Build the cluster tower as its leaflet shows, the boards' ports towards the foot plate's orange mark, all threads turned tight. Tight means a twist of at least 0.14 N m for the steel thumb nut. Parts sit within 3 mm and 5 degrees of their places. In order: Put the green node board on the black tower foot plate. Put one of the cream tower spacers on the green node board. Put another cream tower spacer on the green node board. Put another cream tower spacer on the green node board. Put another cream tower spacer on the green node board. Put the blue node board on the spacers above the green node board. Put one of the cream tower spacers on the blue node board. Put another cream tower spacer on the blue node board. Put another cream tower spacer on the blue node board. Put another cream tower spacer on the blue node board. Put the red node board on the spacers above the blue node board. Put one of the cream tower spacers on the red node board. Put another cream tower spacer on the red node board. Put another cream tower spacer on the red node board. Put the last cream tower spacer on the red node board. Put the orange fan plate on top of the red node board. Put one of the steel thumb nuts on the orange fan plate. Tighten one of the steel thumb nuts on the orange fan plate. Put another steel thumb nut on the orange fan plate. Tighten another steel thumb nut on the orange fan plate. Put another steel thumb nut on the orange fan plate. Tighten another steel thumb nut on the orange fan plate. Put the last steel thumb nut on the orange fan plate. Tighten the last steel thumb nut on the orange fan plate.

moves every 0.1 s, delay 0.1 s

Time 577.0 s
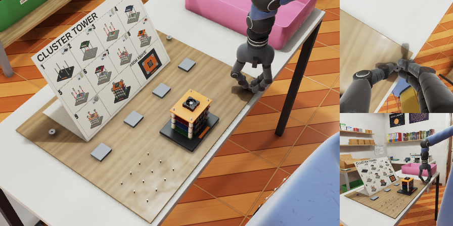C552 R569759488504600499599496484007t500483676i515511678m485516678e663631504

R493488491500489500500
R486481485500480499500
R478476478500471499500e475478498
R473473472500464500500e470474496
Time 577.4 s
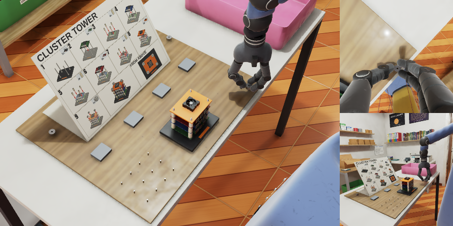C552 R563753482505600501599495512007t500483676i515511678m485516678e655624504

R471472469500460500500t500505498m500495498e470474495
R471471468500459500500t500506498i500496498m500494498e469474493
R471471468500458500500e470475492
R470470468499458500500e472476491
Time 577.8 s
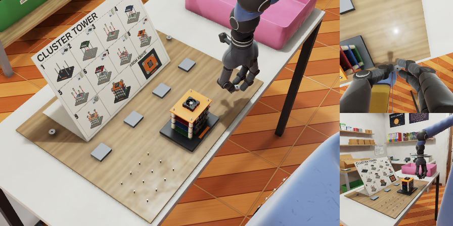C552 R551741469504600504574495567005t500484676i515510678m485514678e640611500

R469471468499458500500e473477490
R469474468499459500500i500498500e472479489
R469478467499459500500t500499502i500500502m500500502e471482490
R467484465499458501500t500501502i500500502m500499502e467485490
